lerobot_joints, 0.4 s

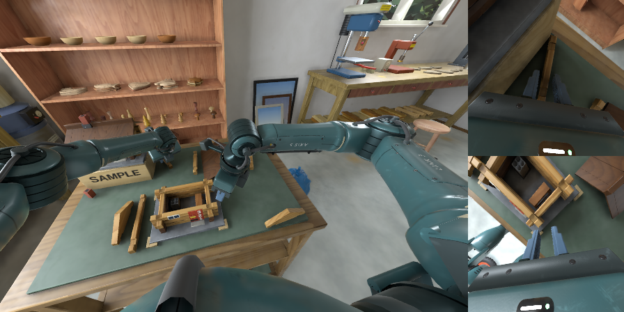R joints 83 37 -85 121 -101 80 27, 391 -57 124, 14 23 -96, 84 -55 -1, 23. L joints 87 9 -114 50 -114 59 82, 698 145 42, 52 24 -82, 43 -90 0, 27. Torso joints 362. Base. Camera 112 -21 499, 74 -19 -64, -25 -97 0
{"right_j1.pos": 82.8, "right_j2.pos": 37.1, "right_j3.pos": -84.7, "right_j4.pos": 121.0, "right_j5.pos": -101.3, "right_j6.pos": 79.7, "right_j7.pos": 27.2, "right_grip.pos": 21, "left_j1.pos": 86.8, "left_j2.pos": 8.8, "left_j3.pos": -113.6, "left_j4.pos": 50.0, "left_j5.pos": -113.9, "left_j6.pos": 58.8, "left_j7.pos": 81.5, "left_grip.pos": 25, "t1.pos": 362.0, "forward.pos": 0.0, "left.pos": 0.0, "turn_left.pos": 0.0}

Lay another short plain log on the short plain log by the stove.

{"right_j1.pos": 82.8, "right_j2.pos": 37.1, "right_j3.pos": -84.7, "right_j4.pos": 121.0, "right_j5.pos": -101.3, "right_j6.pos": 79.7, "right_j7.pos": 27.2, "right_grip.pos": 21, "left_j1.pos": 85.4, "left_j2.pos": 8.2, "left_j3.pos": -113.9, "left_j4.pos": 48.6, "left_j5.pos": -114.5, "left_j6.pos": 57.7, "left_j7.pos": 81.7, "left_grip.pos": 25, "t1.pos": 362.0, "forward.pos": 0.0, "left.pos": 0.0, "turn_left.pos": 0.0}
